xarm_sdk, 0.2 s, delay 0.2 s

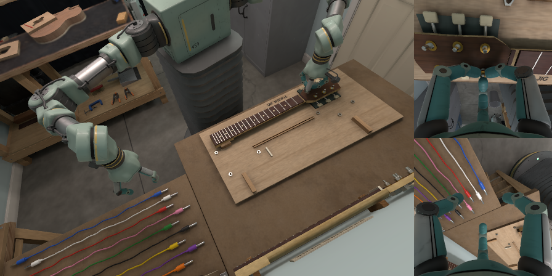R 420 -483 164, 0 0 -100, -36 93 0, 80, tips 0 -48 147, 42 24 147, -42 24 147. L 439 291 54, 0 0 -100, 40 -91 0, 10, tips 0 13 132, 12 -6 132, -12 -6 132. Base. Camera 779 -344 739, -51 17 -84, 55 82 -16
right.set_servo_cartesian([420.4, -483.4, 164.4, -180.0, 0.2, -158.9])
right.set_gripper_position(478)
right.move_thumb(0.0, -47.8, 146.5)
right.move_index(41.6, 23.9, 146.7)
right.move_middle(-41.8, 24.0, 146.8)
left.set_servo_cartesian([439.3, 290.5, 54.0, 180.0, 0.3, 23.9])
left.set_gripper_position(60)
left.move_thumb(0.0, 12.6, 131.9)
left.move_index(11.6, -6.3, 132.0)
left.move_middle(-11.6, -6.4, 132.4)
base.move(0.0, 0.0, 0.0)

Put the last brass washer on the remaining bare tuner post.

right.set_servo_cartesian([420.5, -483.4, 164.4, -180.0, 0.3, -158.9])
right.set_gripper_position(477)
right.move_thumb(0.0, -48.0, 146.5)
right.move_index(42.0, 24.0, 146.7)
right.move_middle(-41.7, 23.7, 146.8)
left.set_servo_cartesian([439.6, 290.4, 45.7, 179.9, 0.2, 23.9])
left.set_gripper_position(0)
left.move_thumb(0.0, 10.0, 129.7)
left.move_index(7.4, -3.7, 128.8)
left.move_middle(-6.7, -3.8, 129.2)
base.move(0.0, 0.1, 0.0)
